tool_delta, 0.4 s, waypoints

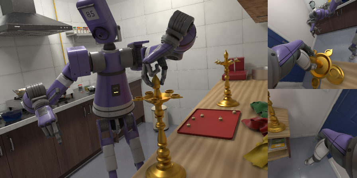R -343 312 780, 24 97 8, 32 0 -95, 52, tips 15 1 125, 15 93 126, 6 43 74, -10 40 66. L 64 130 734, 0 100 0, 100 0 10, 23, tips 13 -26 124, 24 -65 126, 6 -63 126, -10 -42 56. Base. Camera 505, -2 19 98, 99 12 0

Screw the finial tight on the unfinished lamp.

R501499500500500500501t500500500i500500500m500501500r500500500 L502502499499501474503t500502500i500498500m500499500r501500501 B500500500
